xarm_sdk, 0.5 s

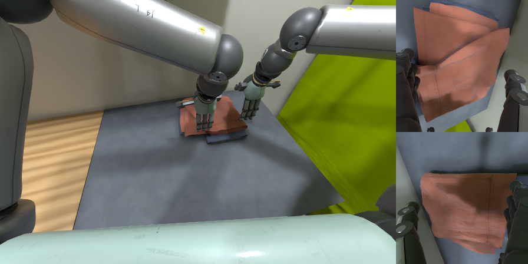R 583 -215 135, 36 7 -93, -92 -15 -37, 126, tips 0 -75 145, 23 74 147, 0 74 147, -23 74 147. L 536 -30 131, 46 9 -88, 87 15 47, 126, tips 0 75 145, 23 -74 147, 0 -74 147, -23 -74 146. Base. Head -3 52. Camera 135 2 513, 61 -4 -79, -5 -100 1
right.set_servo_cartesian([583.0, -214.6, 134.8, -158.6, 0.5, -80.6])
right.set_gripper_position(850)
right.move_thumb(0.0, -75.0, 145.0)
right.move_index(23.0, 74.2, 146.8)
right.move_middle(0.0, 73.9, 146.8)
right.move_ring(-23.0, 73.9, 146.6)
left.set_servo_cartesian([536.4, -29.7, 131.4, 152.1, -0.5, 100.0])
left.set_gripper_position(850)
left.move_thumb(0.0, 75.0, 145.3)
left.move_index(23.0, -74.3, 146.6)
left.move_middle(0.0, -73.9, 146.7)
left.move_ring(-23.0, -73.8, 146.4)
base.move(0.0, 0.0, 0.0)
head.move(-2.9, 52.0)

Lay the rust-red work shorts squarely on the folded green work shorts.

right.set_servo_cartesian([518.9, -233.3, 160.3, -157.6, 0.7, -80.6])
right.move_thumb(0.0, -74.7, 145.3)
right.move_index(23.0, 73.5, 147.1)
right.move_middle(0.0, 73.8, 146.9)
right.move_ring(-23.0, 73.0, 146.9)
left.set_servo_cartesian([475.2, -42.2, 158.5, 150.1, -0.5, 100.1])
left.move_thumb(0.0, 75.3, 145.4)
left.move_index(23.0, -73.5, 146.8)
left.move_middle(0.0, -73.0, 146.9)
left.move_ring(-23.0, -73.7, 146.5)
base.move(-0.1, 0.0, 0.0)
head.move(-2.9, 51.9)
